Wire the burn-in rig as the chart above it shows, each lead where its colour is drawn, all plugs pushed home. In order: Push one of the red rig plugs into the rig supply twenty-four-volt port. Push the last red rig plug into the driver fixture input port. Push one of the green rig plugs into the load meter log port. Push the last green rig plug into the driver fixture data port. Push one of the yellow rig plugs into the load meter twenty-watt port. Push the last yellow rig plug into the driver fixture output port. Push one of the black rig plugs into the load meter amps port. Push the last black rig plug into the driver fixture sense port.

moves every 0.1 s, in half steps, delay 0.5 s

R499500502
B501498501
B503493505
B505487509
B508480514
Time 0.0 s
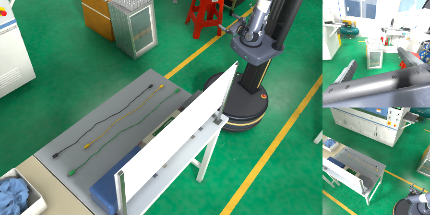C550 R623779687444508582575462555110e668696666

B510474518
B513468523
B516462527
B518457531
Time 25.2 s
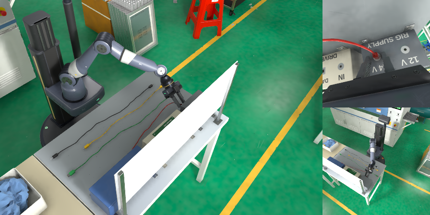C550 R548821529558565451565500576031e437750571

R497498496
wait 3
R490478506500502500500
R480460507500504500500
R452456487500514500500
R427462462500524500529
R416472441500530500500
R416484429500530500500
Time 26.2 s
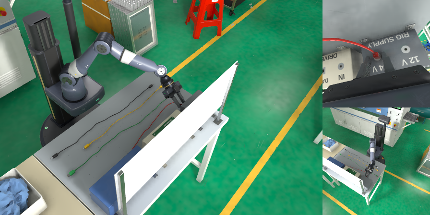C550 R547821529558565451565500576031e437750571

R419492424500530500500
R419494424500532500500
R420496422500532500500
R420498422500530500500
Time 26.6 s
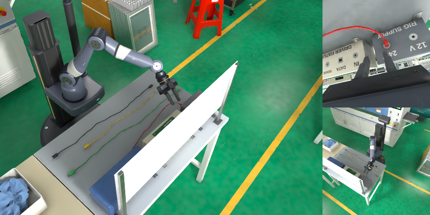C550 R534812522550565442576500565046e427743572

R421498423499530502500
R420500422499530502500
R424500422500530500500
R424502422500530500500
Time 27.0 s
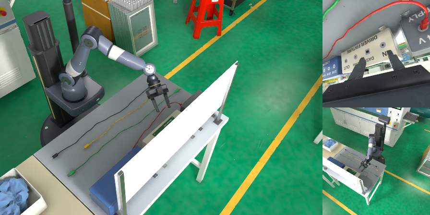C550 R516811506535565433589499546060e421740568

R424506422500530500500
R424508422500530500500
R427510421500530500500
R430512420499530502500
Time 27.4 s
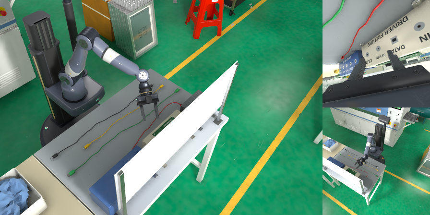C550 R501811491521565427596500528060e418739565

R430514420500530500500
R430518423500530500500
R431520421500530500500
R433524422500528500500
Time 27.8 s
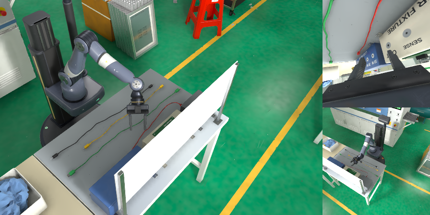C550 R483813471502566425600499502060e417740557

R442524432500524500500
R454520443499520502500
R467514459497512501500
R478510474
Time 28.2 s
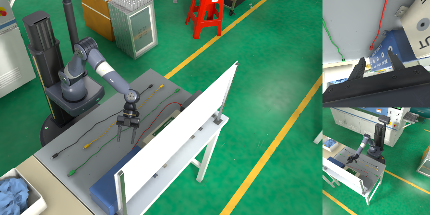C550 R470816456487566426598500482060e418743550

R489504487
hold
hold
hold
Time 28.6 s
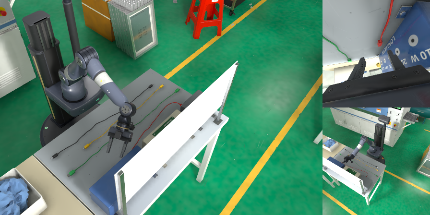C550 R458821441474566429594500466060e419749540

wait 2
R498498504
hold
R499498502
hold
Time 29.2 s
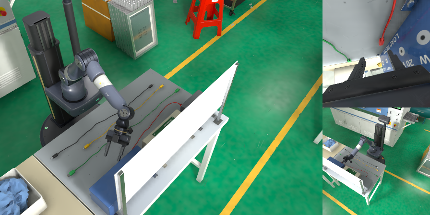C550 R456822439474565429594500465060e419751538

hold
R500508491
R501518482
R499532477501498498500
R498540478
R497536485
R498526492
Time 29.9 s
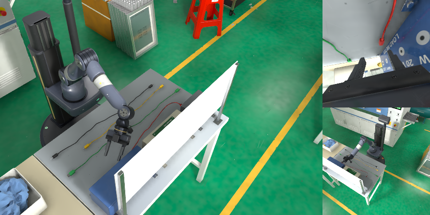C550 R457823439474565429594500465060e420751537

R499516497500500500500
R498508499500500500460
R499500502500500500460
R498498504500500500460
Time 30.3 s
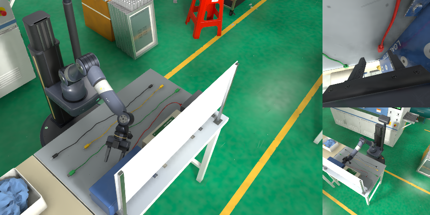C550 R457830434475566429594500466060e421754534

R500498504500500500466
R501498507
hold
hold
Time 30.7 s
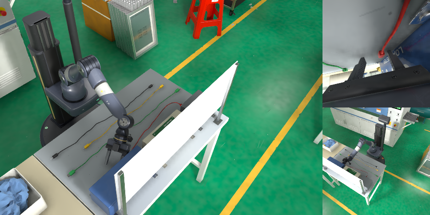C550 R457833433475566429594500466050e422757532

hold
R498498499500500500492
R498498499500500500492
R497500501500500500494
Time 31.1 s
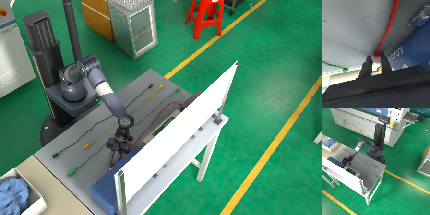C550 R457833434475566429594500466016e422756532

R499498502500500500494
R499498502500500500494
hold
hold
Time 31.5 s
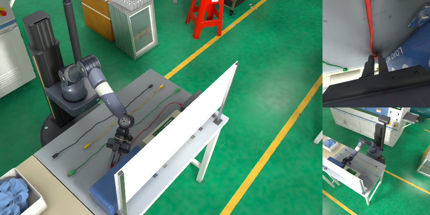C550 R457833434475566429594500466012e422756532

R506486515500498500500
R518472530500492500500
R533462552500482500500
R546460571500470500500
R552462581500464500500
R554470584501464498500
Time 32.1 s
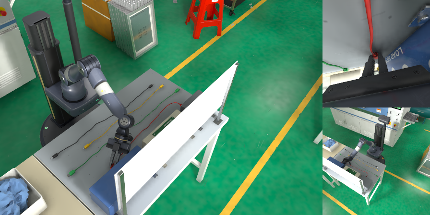C550 R457833435475566429594500466012e422756532

R556478585501464498500
R558482586500464500500
R557486588500464500500
R555490587500464500500
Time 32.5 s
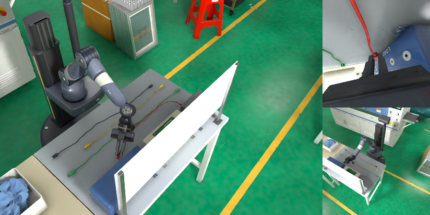C550 R467824449489565425599500486012e419747544

R557492588501464498500
R559494587503464499500
R559496587502464501500
R559498585500464500500
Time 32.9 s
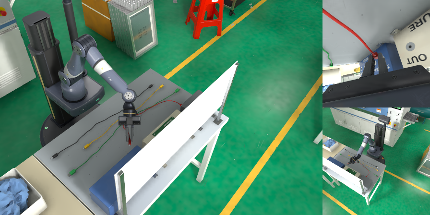C550 R480820468510565425599500514012e415740555

R563498585500464500500
R567498578501464498500
R574500573501464498500
R579502564500464500500
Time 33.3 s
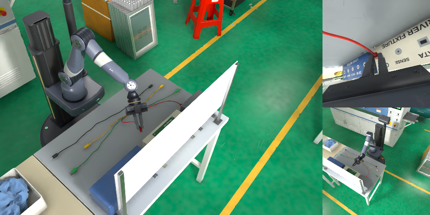C550 R493819488530566431592500540012e412737563

R576506544500468500500
R567508519501474498500
R550508500501484498500
R531504489
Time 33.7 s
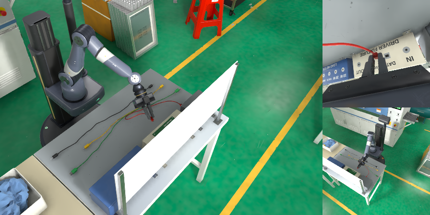C550 R506819503546565440580500560012e413737566

R514502492
hold
hold
hold
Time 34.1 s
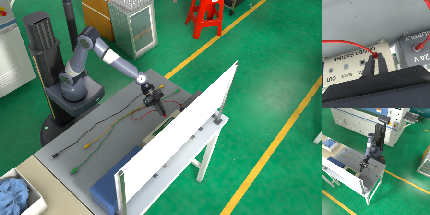C550 R522821511558565451565500576012e419739566

hold
hold
R496498498
hold
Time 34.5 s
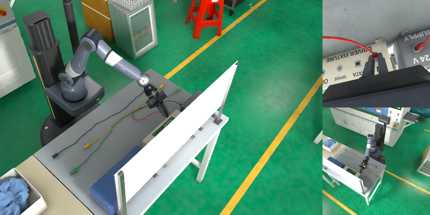C550 R525821510558565451564500577012e423742564

hold
R498498499
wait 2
R501498498
R505498496502502501500
R506498494
R507496492
R504496493
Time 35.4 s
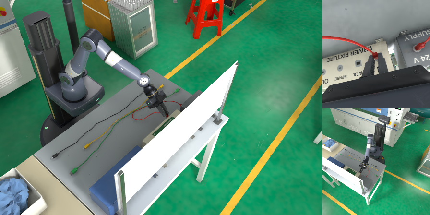C550 R525821509558565451564500577012e422742564

R504498493
R507500492
R508500490
R510500490
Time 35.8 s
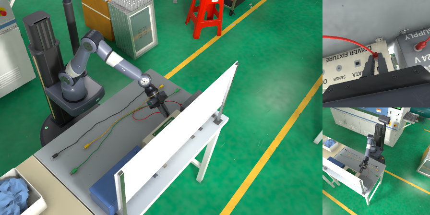C550 R527821508557566451565500576012e424742564

R511500488
R512500486
R515500485
hold
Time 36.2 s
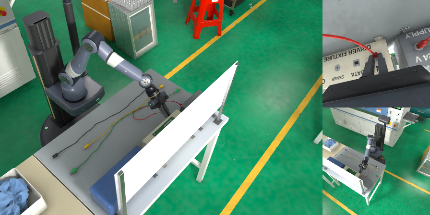C550 R528821507557566451565500576012e425743563

hold
R506500494
R499500497
R497500501
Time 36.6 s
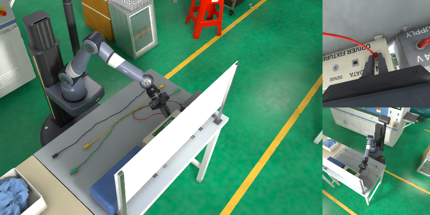C550 R529821506557567452565500576012e426744562

R495498502
hold
hold
R497498501
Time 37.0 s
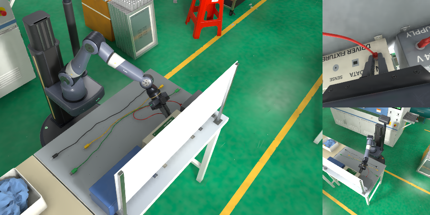C550 R529821506557566452565500576012e426744563

hold
hold
hold
R497498501
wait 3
R497498501500500500519
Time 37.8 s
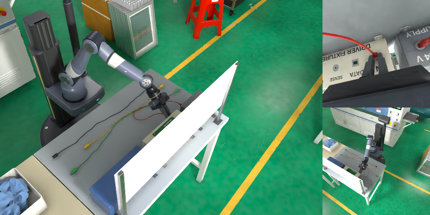C550 R529821506557566451565500576012e425744563

hold
hold
hold
hold
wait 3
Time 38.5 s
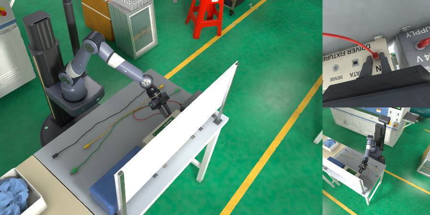C550 R529821507557566451565500576030e425744563

R491478504500502500500
R478458506500506500500
R449452486500518500500
R420462459500530500500
R406474442500536500500
R403484436500538500500
R402492433500538500500
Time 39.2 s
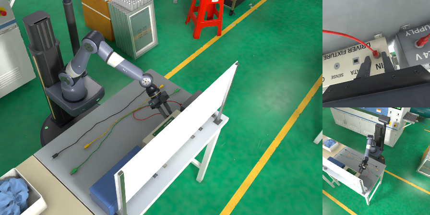C550 R527817507556566450566500575031e423742564

R403494431500540500500
R401496430500540500500
R403498431499538502500
R404498429499538502500
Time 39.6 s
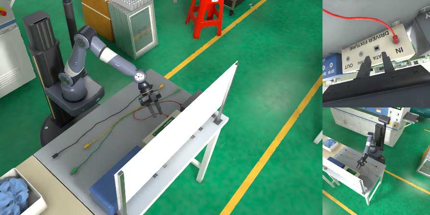C550 R508811496542566438583500556031e413737565

R406500430500538500500
R405502432500538500500
R405504432499538502500
R405506432499538502500
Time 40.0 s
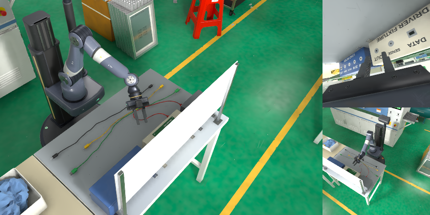C550 R489810483525566429594499533031e409736564

R405508432500538500500
R406510435500538500500
R406512435499538502500
R409514437497538501500
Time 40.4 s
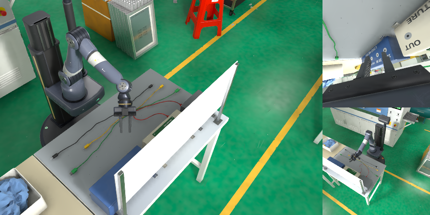C550 R469811468504566425600500506031e407736560

R407518437498538499500
R408522438500536500500
R411524442500536500500
R420524447500532500500
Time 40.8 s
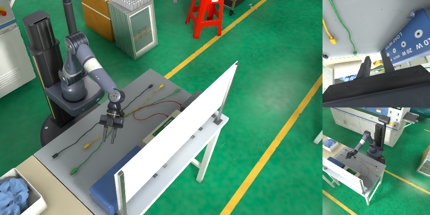C550 R448813453483566427597500477031e406738553

R434520457499524502500
R453514470499514502500
R469510481
R484504491
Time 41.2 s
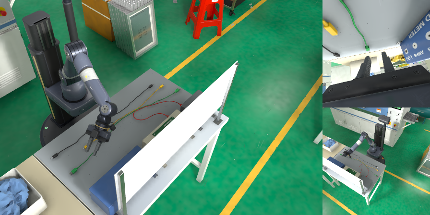C550 R426818438461566436585500448031e407744539

hold
hold
hold
hold
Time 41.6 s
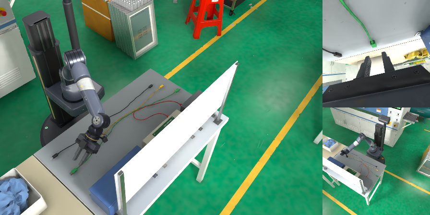C550 R415822430453566441578500438031e406748532

hold
R501498503
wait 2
R499500502
hold
R497500501
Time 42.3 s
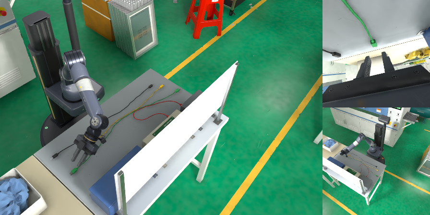C550 R414822430453566441578500438031e405748532

R494508494
R490520490
R487534486
R487540486
R491538488
R494526494
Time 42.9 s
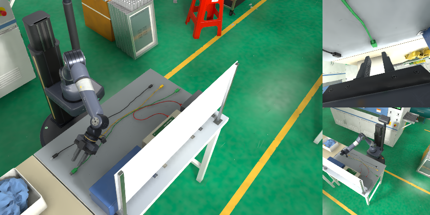C550 R414822430453566441578500438031e405748532

R496514498
R497508501
hold
hold
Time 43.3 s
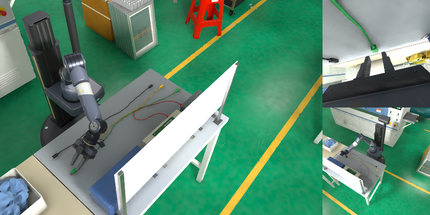C550 R412829427453566441578500438031e406751528

R500498500501500498469
hold
R499498502
hold
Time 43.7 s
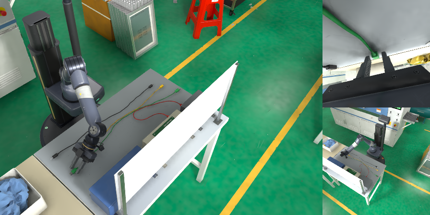C550 R411833426453566441578500438031e406752526

hold
hold
R502484496500498500500
R506472494500494500500
